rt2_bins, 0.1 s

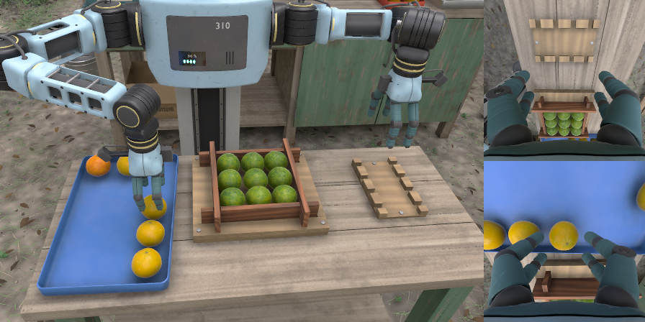R 433 -137 79, 0 0 -100, -100 -1 0, 57, tips 19 -37 131, 19 37 131, -19 37 131, -19 -37 131. L 379 389 200, 0 0 -100, 100 1 0, 100, tips 19 58 131, 19 -58 131, -19 -58 131, -19 58 131. Base. Camera 1055 -17 692, -76 9 -65, 10 99 3

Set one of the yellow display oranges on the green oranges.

0 128 128 123 128 128 128 139 128 132 128 128 123 128 128 123 128 128 132 128 128 128 128 128 128 128 28 128 128 128 128 128 128 128 128 128 128 128 128 128 128 128
